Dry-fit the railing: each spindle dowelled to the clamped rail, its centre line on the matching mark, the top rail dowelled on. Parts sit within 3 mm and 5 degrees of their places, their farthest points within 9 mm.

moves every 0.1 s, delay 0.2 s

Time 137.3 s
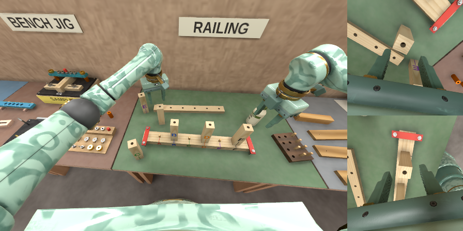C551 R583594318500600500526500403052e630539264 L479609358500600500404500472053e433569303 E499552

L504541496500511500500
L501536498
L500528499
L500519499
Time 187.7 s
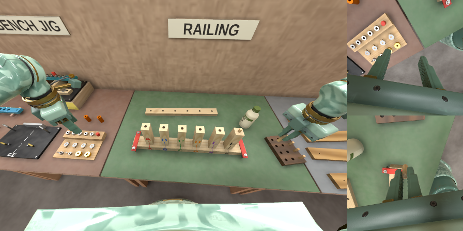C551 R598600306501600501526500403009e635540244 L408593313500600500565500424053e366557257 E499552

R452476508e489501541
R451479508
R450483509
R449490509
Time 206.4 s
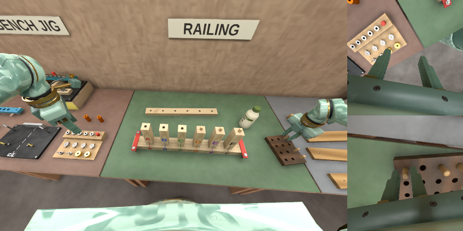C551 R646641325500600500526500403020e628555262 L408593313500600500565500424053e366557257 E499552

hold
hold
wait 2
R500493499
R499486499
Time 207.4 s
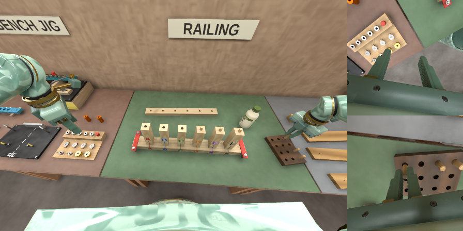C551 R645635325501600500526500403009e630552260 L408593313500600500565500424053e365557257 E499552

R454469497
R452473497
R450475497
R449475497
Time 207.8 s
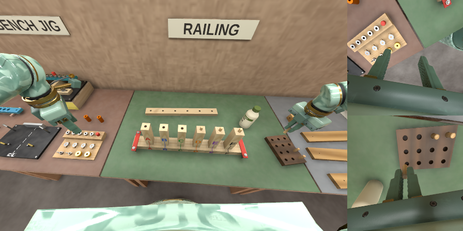C551 R628619324501600501526500403009e633545254 L408593313500600500565500424053e366557257 E499552

R449476496
R449476497
R448476497
R448476497
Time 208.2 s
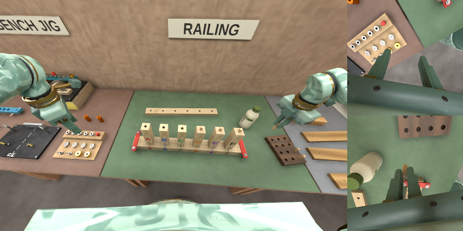C551 R606608323501600500526500403009e632545257 L408593313500600500565500424053e366557257 E499552

R449476497e491498523
R450476497e488495527
R449475497
R449476497
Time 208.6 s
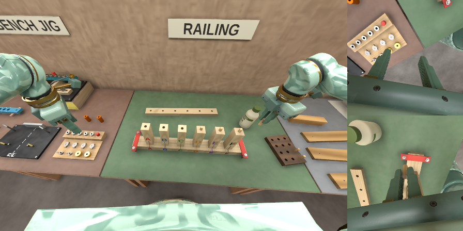C551 R584597322501600500526500403009e628544267 L408593313500600500565500424053e366557257 E499552

R448479497
R447481496
R447484496
R446489497
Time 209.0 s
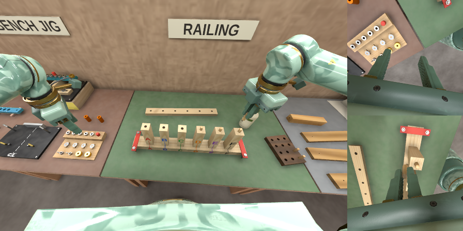C551 R561588321501600500526500403009e618543283 L408594313500600500565500424053e366557257 E499552

R445495497
R445499496
R446504496
R446509496
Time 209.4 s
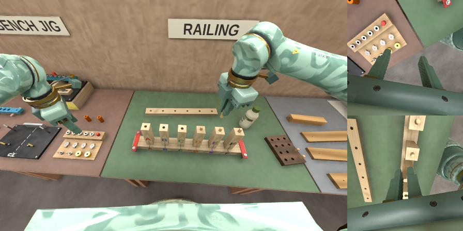C551 R538584319501600500526499403009e601543298 L408594313500600500565500424053e366557257 E499552

R449512496
R453514497
R466515498
R481513499501500501500
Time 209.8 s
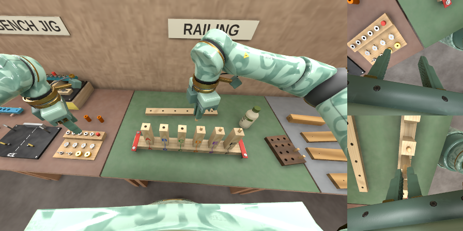C551 R515588318501600499526499403009e582547307 L408594313500600500565500424053e366557257 E499552

R493508499
hold
hold
hold
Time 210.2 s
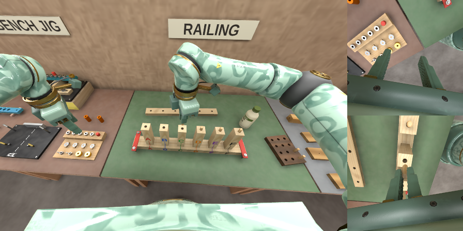C551 R507592318500600500526500403009e577549308 L408594313500600500565500424053e366557257 E499552

R501506500
R501512500
R501515500
R501515500
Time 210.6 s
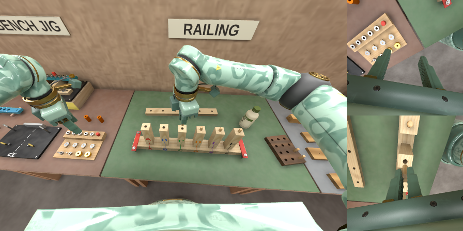C551 R507595318500600500526500403009e577551308 L408594313500600500565500424053e366557257 E499552

R501513500
R501511499
R500511499
R500514499
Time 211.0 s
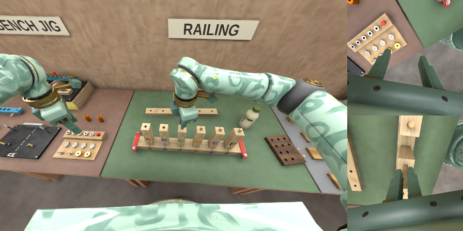C551 R507600318500600500526500403009e578554307 L408594313500600500565500424053e366557257 E499552

R500515500
R501515499
R501515499
R500514499
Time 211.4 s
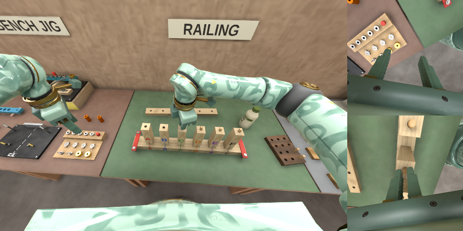C551 R507605318500600500526500403009e578557306 L408594313500600500565500424053e366557257 E499552

R500512499
hold
hold
hold
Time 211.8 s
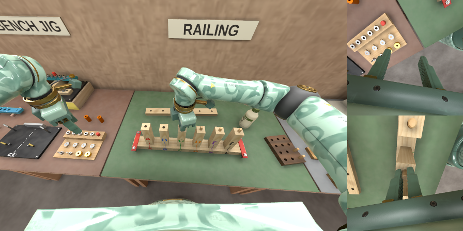C551 R507607318500600501526501403009e578558306 L408594313500600500565500424053e366557257 E499552

R501504499
R501501499499500500511
R501500499
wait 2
R500498499
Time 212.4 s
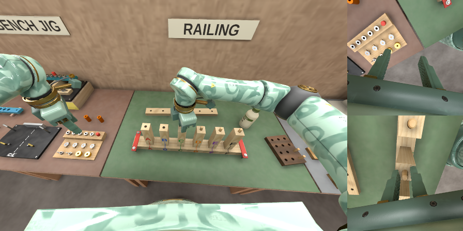C551 R507607318500600500526500403020e578558306 L408594313500600500565500424053e366557257 E499552

R500491500
R501482500
R507471499
R517465499
R532471498
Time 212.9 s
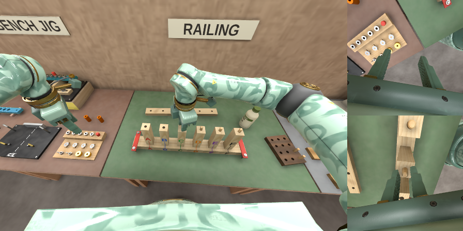C551 R508601318500600500526500403020e579553307 L408594313500600500565500424053e366557257 E499552

R546480497
R553487496
R555492496
R555496496
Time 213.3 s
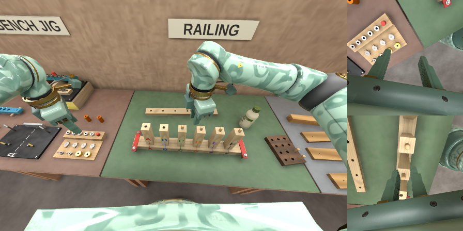C551 R520590317500600500526500403020e590548304 L408594313500600500565500424053e366557257 E499552

R555500496
R555505496
R555509496
R553513496
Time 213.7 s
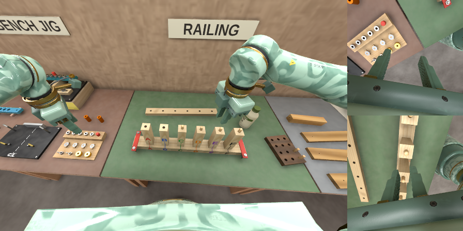C551 R547589315499600500526500403020e616545285 L408594313500600500565500424053e366557257 E499552

R552516496
R552519496
R551521496
R550521497
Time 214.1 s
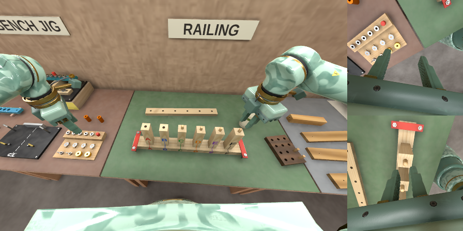C551 R570595313500600500526500403020e628545266 L408594313500600500565500424053e366557257 E499552

R551521497
R550521497
R550521496
R550521496
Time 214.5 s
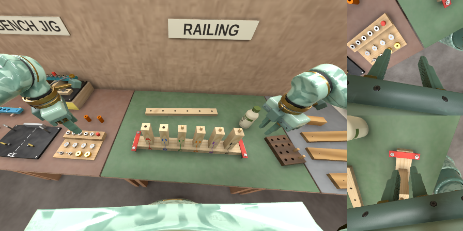C551 R593604312500600500526500403020e634543251 L408594313500600500565500424053e366557257 E499552

R550521496
R551521497
R550521497
R549521497
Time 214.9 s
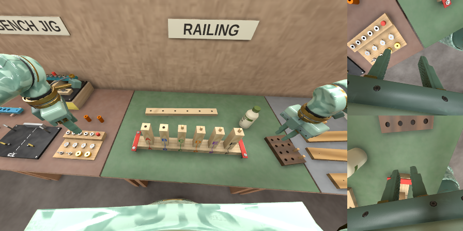C551 R615614310500600500526500403020e635541243 L408594313500600500565500424053e366557257 E499552

R549522496
R546523497
R541523498
R529520498
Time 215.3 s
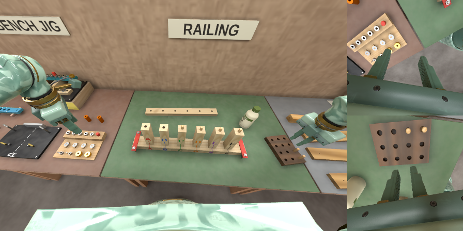C551 R636623308500600500526500403020e635542242 L408594313500600500565500424053e366557257 E499552

R516515499
R507508500
hold
hold
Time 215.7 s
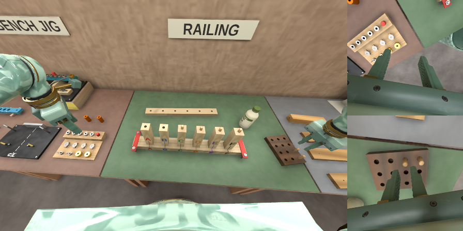C551 R648631308500600500526500403020e635544245 L408594313500600500565500424053e365557257 E499552

hold
hold
R499507499
R499514499
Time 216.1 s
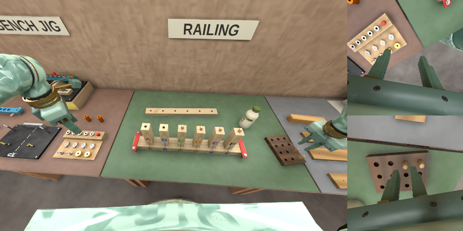C551 R648631308500600500526500403020e635544245 L408594313500600500565500424053e366557257 E499552

R499516499
R500515500
R500513500
R499511499
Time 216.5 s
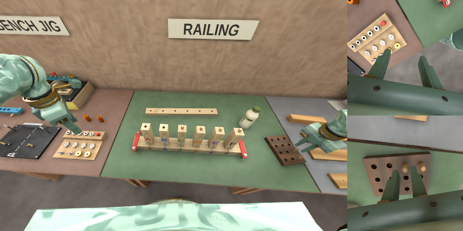C551 R648637308500600500526500403020e634547247 L408594313500600500565500424053e366557257 E499552

hold
R500501500
hold
R500500500500500500479
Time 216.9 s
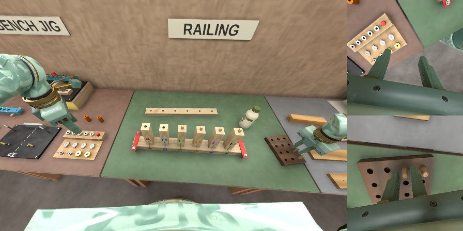C551 R648641308500600500526500403020e634548248 L408594313500600500565500424053e366557257 E499552

hold
hold
hold
hold
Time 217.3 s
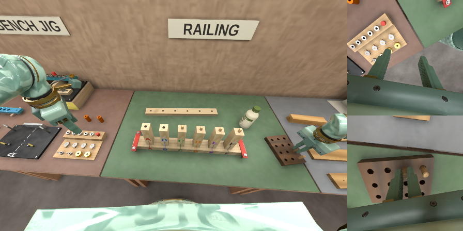C551 R648641308500600500526500403009e634548248 L408594313500600500565500424053e366557257 E499552

hold
R499495500
R499488500
R499479500
R497470500
R486463500
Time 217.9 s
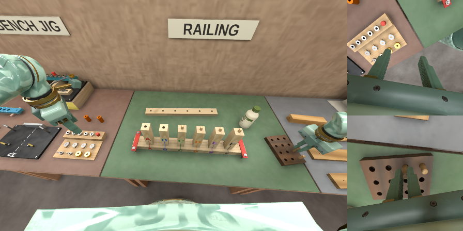C551 R647636308500600500526500403009e635546246 L408594313500600500565500424053e366557257 E499552

R475460501
R468460502
R464462502
R461463503
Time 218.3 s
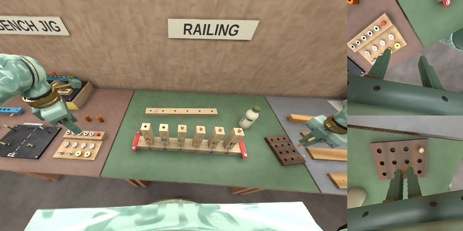C551 R638619308501600500526500403009e636540240 L408594313500600500565500424053e366557257 E499552

R459464503
R458465503
R458466502
R457469503
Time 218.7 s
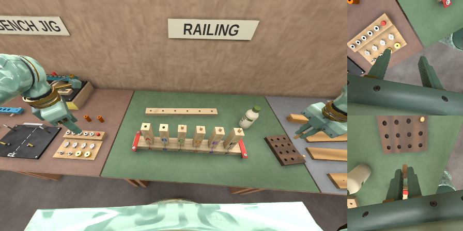C551 R621604310501600500526500403009e636538240 L408594313500600500565500424053e366557257 E499552

R454472503
R452476503
R450480503e495503529
R449485503
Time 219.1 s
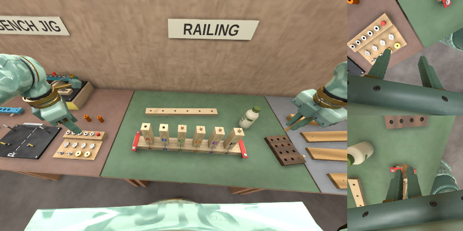C551 R601591311501600500526500403009e635540248 L408594313500600500565500424053e366557257 E499552

R448489504
R447495503
R446498503
R447500503
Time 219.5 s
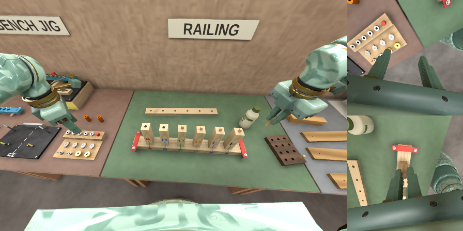C551 R578586313501600500526500403009e630542264 L408593313500600500565500424053e366557257 E499552

R447501503
R447501503
R447501503
R447501503
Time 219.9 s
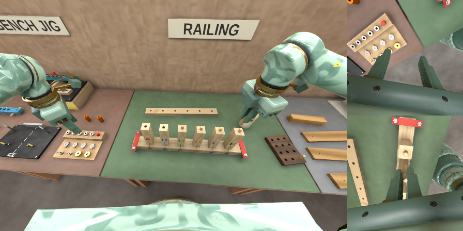C551 R555587314501600500526499403009e618546283 L408593313500600500565500424053e366557257 E499552

R447501503
R447501503
R448501503
R447501503
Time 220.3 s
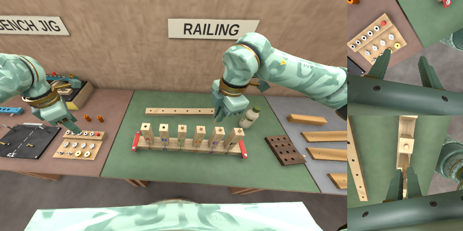C551 R532587316501600499526499403009e599548298 L408593313500600500565500424053e366557257 E499552

R447501503
R447502503
R448503503501499501500
R451504504e455496509
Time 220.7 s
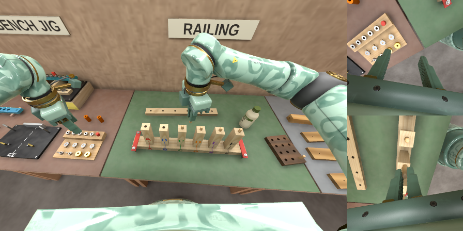C551 R509588317501600499526499403009e578549308 L408593313500600500565500424053e366557257 E499552

R456506503e459496505
R468508502
R482509502
R493506501
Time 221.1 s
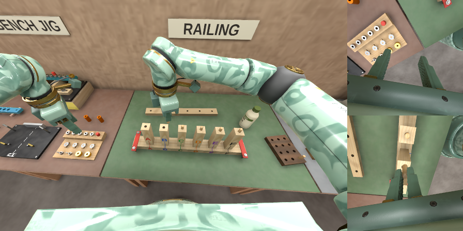C551 R490591319501600500527500404009e560548311 L408594313500600500565500424053e366557257 E499552

hold
hold
hold
hold
hold
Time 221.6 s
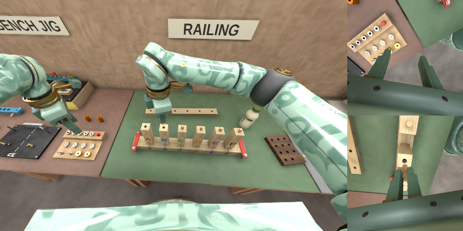C551 R488592319500600500526500404009e558549311 L408594313500600500565500424053e366557257 E499552

R501500500
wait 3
R500505500
R500512500
R501515500
R501514500
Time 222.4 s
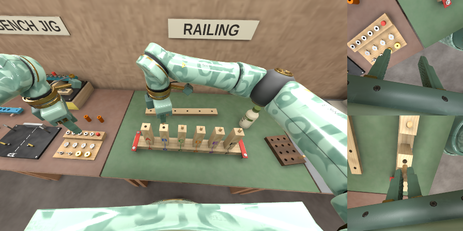C551 R488594319500600500526500404009e559551310 L408594313500600500565500424053e366557257 E499552

R500513500
R500512499
R500511499
R501511500
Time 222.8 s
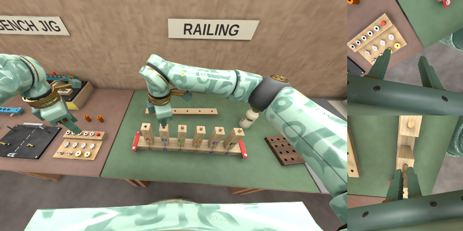C551 R488600319500600500526500404009e559554310 L408594313500600500565500424053e366557257 E499552

R501512500
R501514499
R501514499e501503500
R501513499e501500500
